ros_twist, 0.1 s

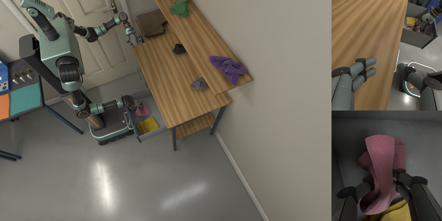R 371 -263 672, 30 11 -95, 95 -1 30, 10, tips 0 -21 146, 12 7 146, -12 7 147. L 533 224 914, 10 -72 -68, -96 -25 12, 39, tips 0 29 146, 12 -28 146, -12 -28 146. Base. Camera 406 -1082 2148, 10 43 -90, 93 -35 -6

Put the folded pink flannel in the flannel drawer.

right_twist: {linear: {x: -0.016, y: -0.017, z: -0.021}, angular: {x: -0.02, y: 0.07, z: 0.01}}
right_gripper: {position: 0.000}
right_thumb: {thumb_x: 0.000, thumb_y: 0.000, thumb_z: 0.000}
right_index: {index_x: 0.000, index_y: 0.000, index_z: 0.000}
right_middle: {middle_x: 0.000, middle_y: 0.000, middle_z: 0.000}
left_twist: {linear: {x: 0.000, y: 0.000, z: 0.000}, angular: {x: 0.00, y: 0.00, z: 0.00}}
left_gripper: {position: 0.040}
left_thumb: {thumb_x: 0.000, thumb_y: 0.000, thumb_z: 0.000}
left_index: {index_x: 0.000, index_y: 0.000, index_z: 0.000}
left_middle: {middle_x: 0.000, middle_y: 0.000, middle_z: 0.000}
cmd_vel: {linear: {x: 0.000, y: 0.000}, angular: {z: 0.00}}
